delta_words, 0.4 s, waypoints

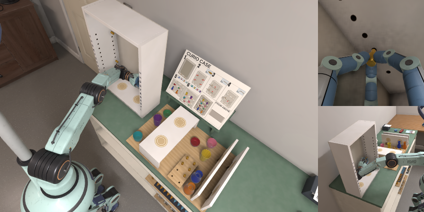R 8 906 779, 87 0 -50, -24 87 -43, 7, tips 0 -11 145, 11 7 145, -10 6 146. Base. Camera 1071, 5 82 57, 100 -7 0

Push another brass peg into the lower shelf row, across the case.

R right 8 down 2 near 4 tipaway 0 open 14t500523485i471482475m530482474 B500500500
